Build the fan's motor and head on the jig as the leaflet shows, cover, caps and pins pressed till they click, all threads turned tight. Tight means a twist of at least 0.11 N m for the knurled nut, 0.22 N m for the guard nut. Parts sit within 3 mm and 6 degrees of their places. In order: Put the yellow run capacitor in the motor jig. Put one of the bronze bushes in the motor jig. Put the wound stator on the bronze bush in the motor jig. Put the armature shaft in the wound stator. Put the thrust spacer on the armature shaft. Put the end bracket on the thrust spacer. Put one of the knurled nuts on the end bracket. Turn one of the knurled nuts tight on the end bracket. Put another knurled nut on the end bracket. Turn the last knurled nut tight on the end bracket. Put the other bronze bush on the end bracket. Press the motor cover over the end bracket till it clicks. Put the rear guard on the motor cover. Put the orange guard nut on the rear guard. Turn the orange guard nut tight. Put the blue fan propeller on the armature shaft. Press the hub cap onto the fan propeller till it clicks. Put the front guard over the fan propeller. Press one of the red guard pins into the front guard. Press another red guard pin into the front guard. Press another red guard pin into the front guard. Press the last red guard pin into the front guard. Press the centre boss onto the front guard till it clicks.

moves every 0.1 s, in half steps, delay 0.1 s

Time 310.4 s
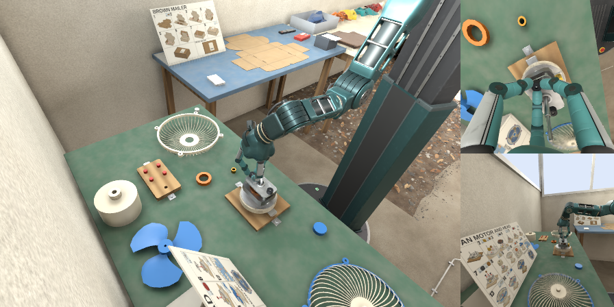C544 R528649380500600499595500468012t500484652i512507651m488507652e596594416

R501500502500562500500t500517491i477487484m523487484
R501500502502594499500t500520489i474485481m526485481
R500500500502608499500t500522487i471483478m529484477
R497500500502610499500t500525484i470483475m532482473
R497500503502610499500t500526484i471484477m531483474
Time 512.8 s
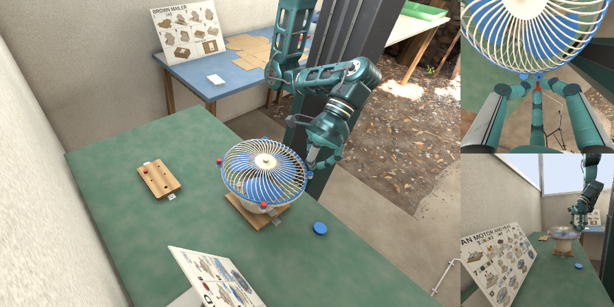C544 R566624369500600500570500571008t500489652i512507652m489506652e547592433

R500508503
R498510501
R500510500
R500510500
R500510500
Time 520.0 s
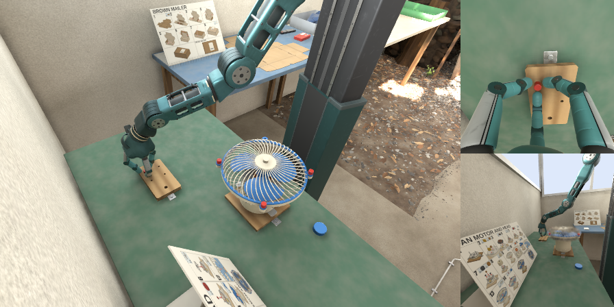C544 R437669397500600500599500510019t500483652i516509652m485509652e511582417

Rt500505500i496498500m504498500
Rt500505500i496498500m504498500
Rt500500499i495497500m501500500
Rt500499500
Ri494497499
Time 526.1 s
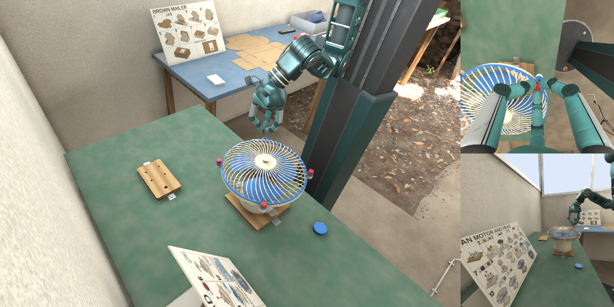C544 R537624406500600499598501521008t500488652i511506653m489506652e593590457

Ri489494494m512494493
R499500498i489494494m512494493
Ri489494494m512494493
hold
Rt500509496i489494494m513494493
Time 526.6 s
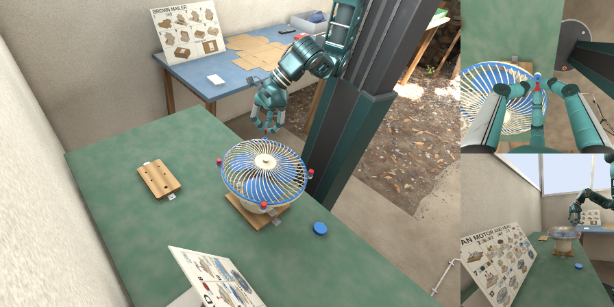C544 R537624406500600500598500521008t500488652i511506653m489506652e593590457

Ri489494494m513494493
Rm513494493
R502504499i489494494m513494493
R503508500i489494494m513494493
R504510502i489494494m513494493
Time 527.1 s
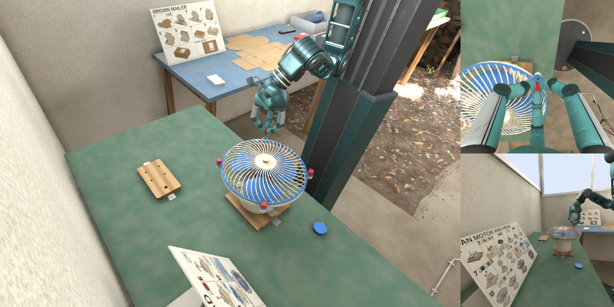C544 R537625406500600500598500521008t500488652i511506653m489506652e593590458

R501510502i489495494m513494493
R500510500m513494493
R500510500m513494493
R500510500m513494493
R500510500m513494493
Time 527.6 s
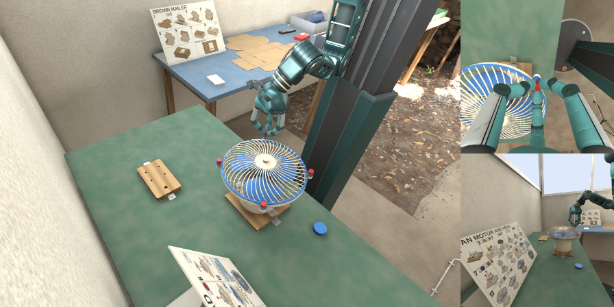C544 R537627406500600500598500521008t500488652i511506653m489506652e594590459

R500510500m513494493
R500510500t500509495m513494493
R500510500i489495495m513494493
R500510500m513494493
Rt500510495i488494494m514494492
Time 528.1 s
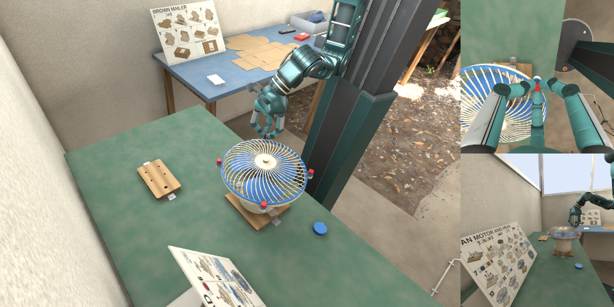C544 R537630406500600500598500521008t500488652i511506653m489506652e594590459

R500498500t500512494i485492492m517492490
Rm517492490
Ri485492492m517492490
Ri485492492m516493490
Ri485492492m517493490
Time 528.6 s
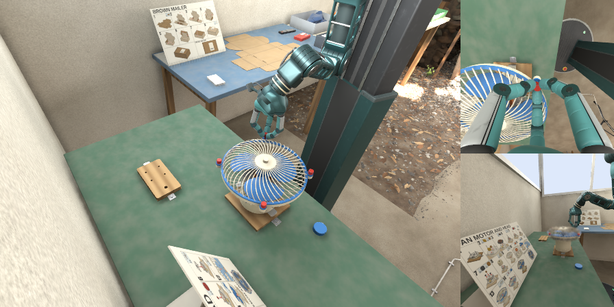C544 R537629406500600500598500521008t500488652i511506653m489506652e594590459

Ri485492492m517493490
R500504500t500516491i480489487m522490486
R500510500t500525484i470483476m531484475
R501514502t500530479i464479468m536481467
R503518503t500533475i461478462m539479461
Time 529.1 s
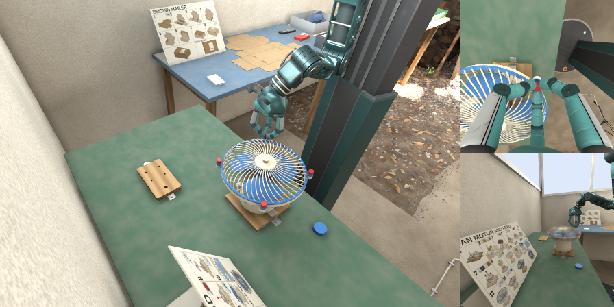C544 R537630406500600500598500521006t500489651i510506652m490506651e594590459

R503520503t500535472i458476457m542477456
R503522503m541478457
R503526503m541478457
R503530503t500534474i457475454m540477459
R504528505
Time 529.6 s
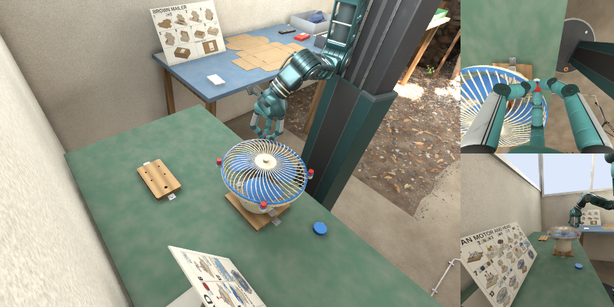C544 R537632406499600499598501521006t500490650i510506652m490506650e595589460

hold
hold
R501514502t500522486i470483476m528484479
R500504500t500504498i494496497m506497497
R498502501t500499500i501500500m500500501
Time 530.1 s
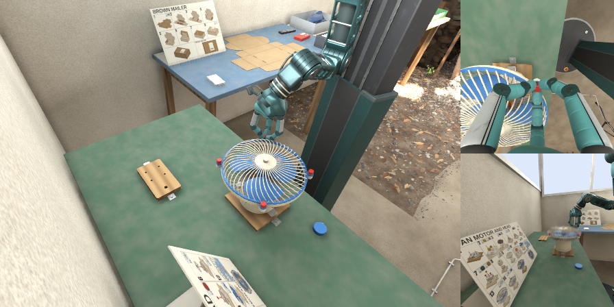C544 R537632406500600500598500521007t500489651i510506652m489506651e595590460

R500500500t500499500m499500500
R501488502t500499499i501501499m499500499
R500474503t500499499i501501499m499501499
R498464501t500499499
R499468498t500498500i504502500m499501500
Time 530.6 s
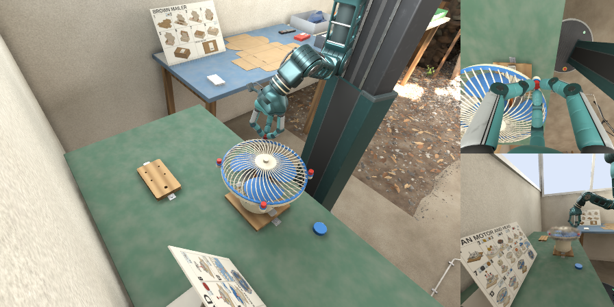C544 R537627406500600500598500521012t500486650i513507652m487507650e594590459

R499480498t500497501m498501501
R500492500t500497502m498501502
Ri501501501m498501502
hold
R503500497500498500500t500496500i503502500m496502500
R513494481500490500500t500491500i508504500m492505500
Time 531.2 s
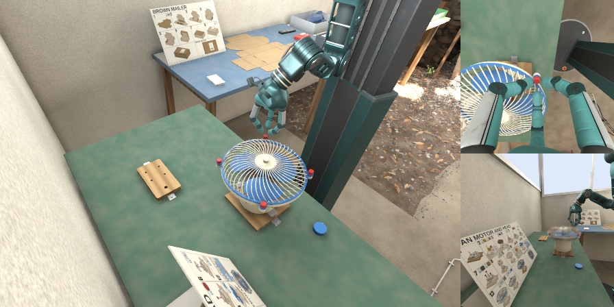C544 R537625406500600500598500521019t500482652i516509653m485509652e593590458

R529488460500478500500t500486500i512507500m487507500
R549484433500464500500t500483500i515509500m485509500
R565484412499450498500t500484500i515509500m485509500
R573486400499444498500t500489500
R578488396499442498500
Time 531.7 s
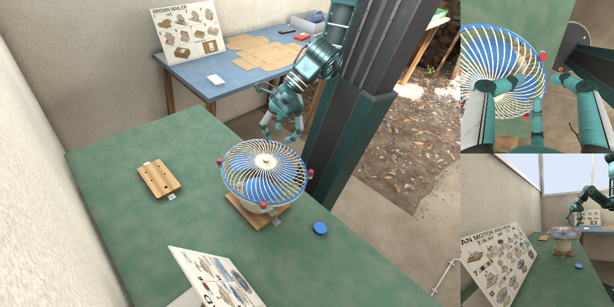C544 R548621391500600500588500548060t500461652i533519652m467519652e585592454

R579476398499442498500i502501500
R577462399499442498500
R571460404499446498500
R566476411499450498500
R554524427499458498500
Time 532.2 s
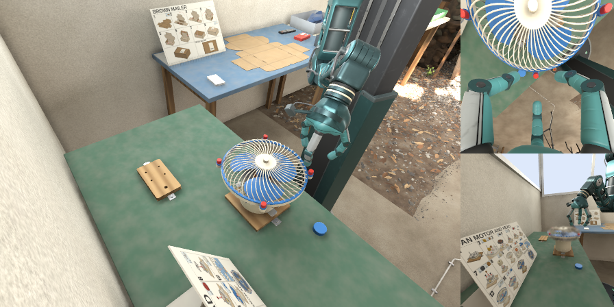C544 R568614366500600500554500584068t500458652i537521652m463521652e581592435

R544574443499468498500
R531608459499476498500
R524622467499482498500
R519628473499484498500
R518632477497486500500
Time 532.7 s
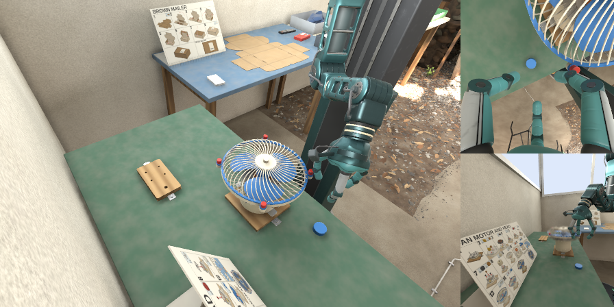C544 R578636353500600501531499595068t500458652i537521652m463521652e582592434

R513630481497490500500
R508624488497494500500
R503600495
R500572500
R498538501499500498500
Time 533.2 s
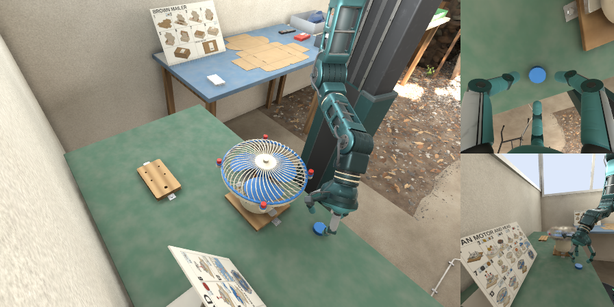C544 R581665349500600500524500597068t500458652i537521652m463521652e582591430

hold
hold
hold
hold
R498514501t500503500i498499500m502499500
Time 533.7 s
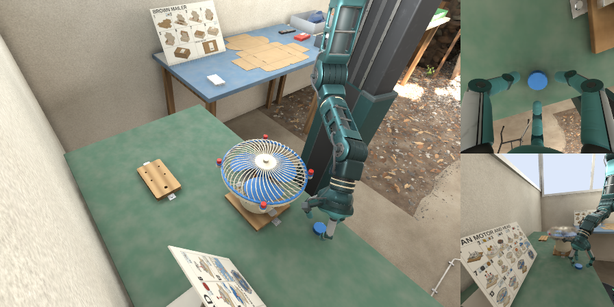C544 R580668350500600500524500597068t500458652i537521652m463521652e582591430

R497526503t500505500i496498500m504498500
R497526500
R499518498t500505500i496498500m504498500
R500508500t500505500i496498500m504498500
Rt500505500i496498500m504498500
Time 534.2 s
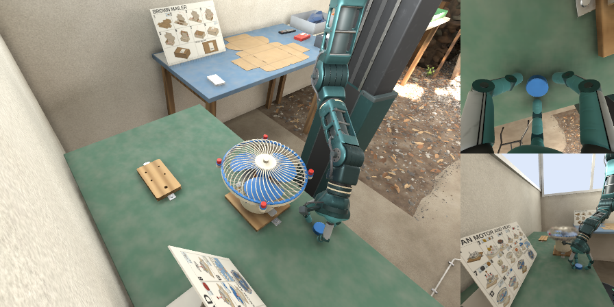C544 R580673350500600500524500597056t500465652i532518652m468519652e582591428

Rt500505500i496498500m504498500
R500500500t500505500i496498500m504498500
Rt500505500i496498500m504498500
Rt500505500i496498500m504498500
Rt500505500i496498500m504498500
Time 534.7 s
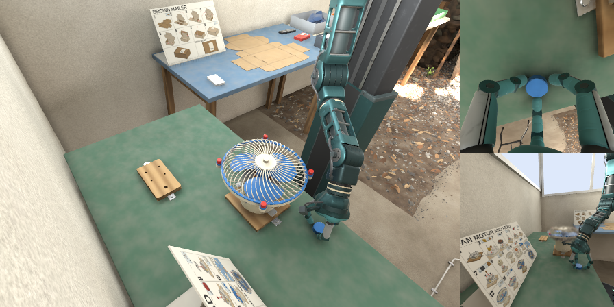C544 R580673350500600500524500597042t500472652i526515652m473515652e582591428

Rt500505500i496498500m504498500
Rt500505500i496498500m504498500
Rt500501500i499500500m501500500
Rt500503498i495497498m505497498
Rt500506497i491495496m509495496
Rt500508497i490494496m510494496
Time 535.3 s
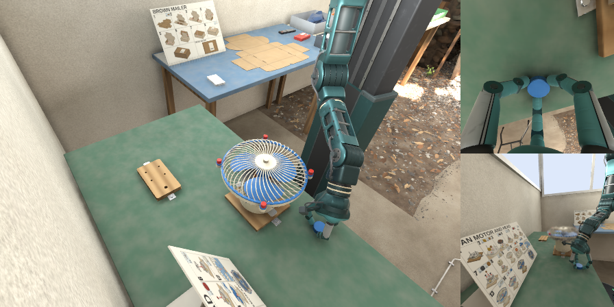C544 R580673350500600500524500597036t500476652i523514652m476514652e582591428

hold
hold
R500496500t500506498
R500490500
R500468500
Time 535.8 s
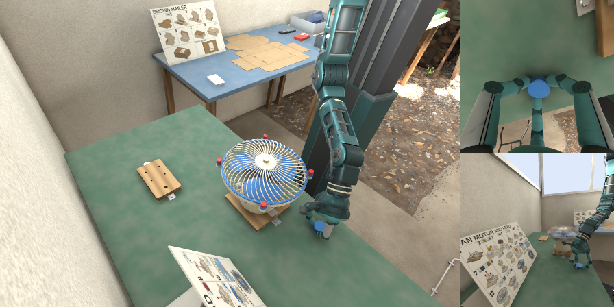C544 R580672350500600500524500597034t500477652i523513652m476514652e582591429

R498444501
R497414503500502500500
R491394505500504500500
R482382510501506502500
R473380515501510502500
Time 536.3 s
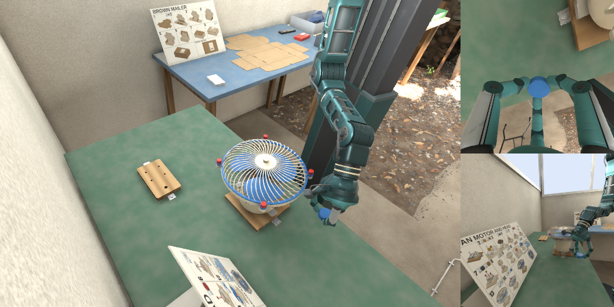C544 R578650351500600499527501596034t500477652i523513652m477514652e582592434

R461382519502514499500
R452384524502518499500
R448388525501520502500
R446390526501520502500
R437398531503524500500
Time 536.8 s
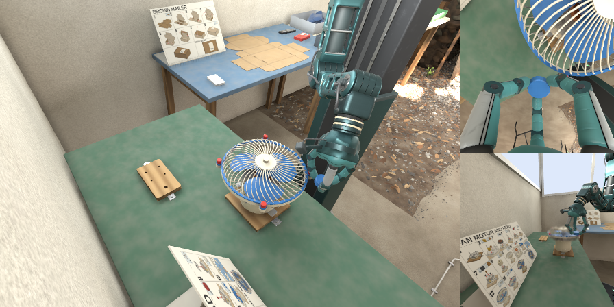C544 R567620357500600499541501591034t500477652i523513652m477514652e580592432

R426410536503528500500
R410448541503534500500
R398488549500538500500
R398528549500538500500
R411552546501534502500
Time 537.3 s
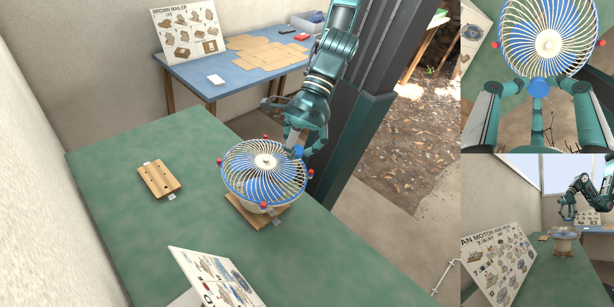C544 R544610367501600499566500575034t500477652i523513652m477514652e576591431

R433554535501526502500
R454542523501518502500
R475524510
hold
hold
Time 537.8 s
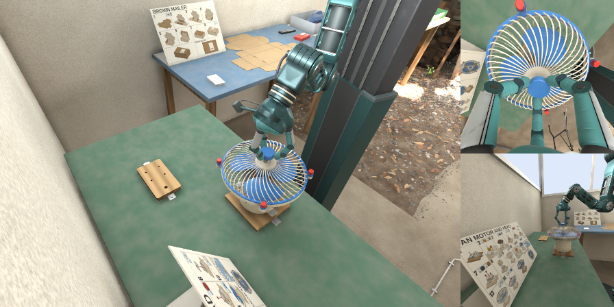C544 R533619373500600500575500566034t500477652i523513652m477514652e576592435

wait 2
R500502500
R499506498
R500508497500502500500
R499510498
R500510500
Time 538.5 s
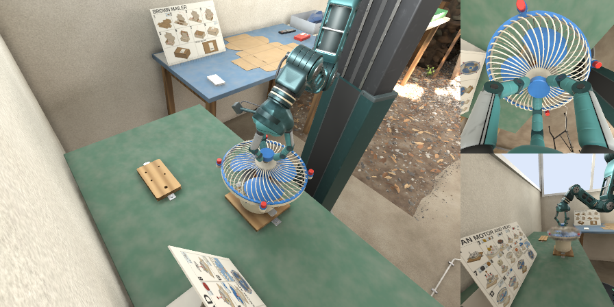C544 R533620373500600500576500565034t500477652i523513652m477514652e577592435

R500510500
R500510500
R500510500
R500510500
R500510500
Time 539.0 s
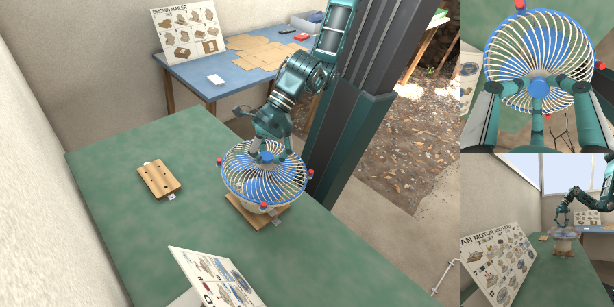C544 R533623373500600500576500565034t500477652i523513652m477513652e577592436

R500506500
hold
R500500500
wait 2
Rt500503499i495498499m505498499
Rt500499500i499500500m501500500
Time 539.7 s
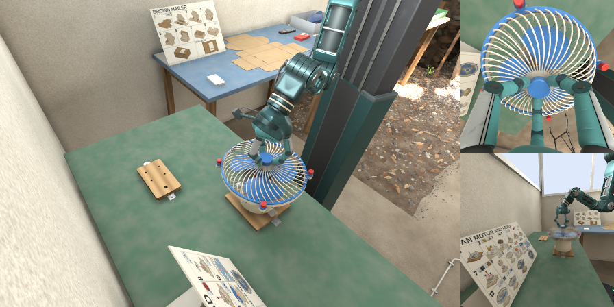C544 R533624372500600500576500565035t500477652i523513652m476514652e577592437

Ri501500500m499500500
Rt500498500i501501500m499501500
Rt500498500i502501500m498501500
Rt500497500i502501500m498501500
Rt500497500i503502500m497502500
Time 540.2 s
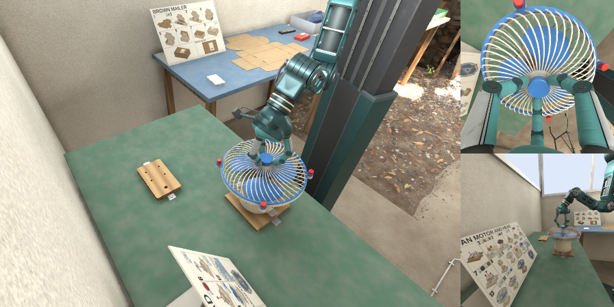C544 R533624373500600500576500565040t500474652i526515653m474515653e577592437

Rt500496500i502501500m498501500
Rt500496500i501500500m500500499
Rm501500500
R501492502
R505476503
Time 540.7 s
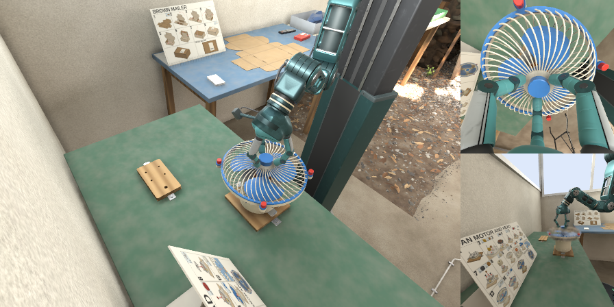C544 R533624373500600500576500565046t500469652i527516653m473516652e577592436

R505472503
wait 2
R500500500
hold
Rt500505500i495497500m504497500
R500498500
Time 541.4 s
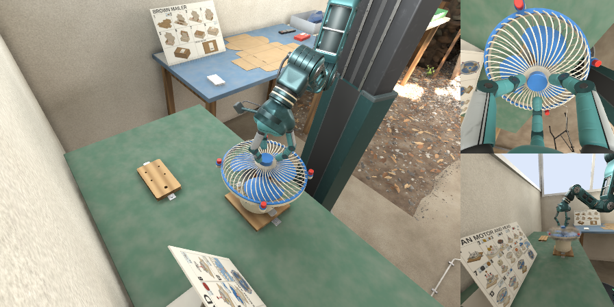C544 R534620373500600500576500565044t500470652i526515653m474515653e577592436

Rt500505500i495497500m504497500
R500500500t500505500i495497500m505497500
R500502500t500505500i495497500
R500504500t500505500i495497500m505497500
R500508500t500505500i495497500m505497500
